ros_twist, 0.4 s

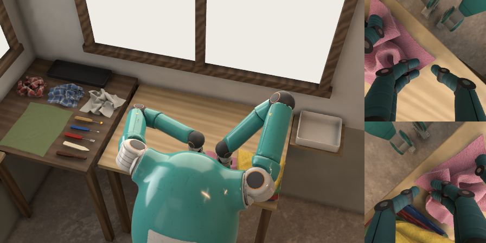R 263 -70 805, 0 0 -100, 62 79 0, 21, tips 0 -20 145, 12 18 147, -12 18 147. L 278 55 806, 0 1 -100, -61 79 1, 21, tips 0 19 146, 12 -18 147, -12 -18 147. Base. Camera -783 -255 2407, 63 21 -75, 30 -95 -2

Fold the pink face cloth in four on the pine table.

right_twist: {linear: {x: -0.001, y: 0.005, z: -0.059}, angular: {x: 0.00, y: 0.00, z: 0.00}}
right_gripper: {position: 0.019}
right_thumb: {thumb_x: 0.000, thumb_y: 0.000, thumb_z: 0.000}
right_index: {index_x: 0.000, index_y: 0.000, index_z: 0.000}
right_middle: {middle_x: 0.000, middle_y: 0.000, middle_z: 0.000}
left_twist: {linear: {x: -0.003, y: -0.010, z: -0.058}, angular: {x: 0.00, y: 0.00, z: 0.00}}
left_gripper: {position: 0.019}
left_thumb: {thumb_x: 0.000, thumb_y: 0.000, thumb_z: 0.000}
left_index: {index_x: 0.000, index_y: 0.003, index_z: 0.000}
left_middle: {middle_x: 0.000, middle_y: 0.000, middle_z: 0.000}
cmd_vel: {linear: {x: 0.000, y: 0.000}, angular: {z: 0.000}}
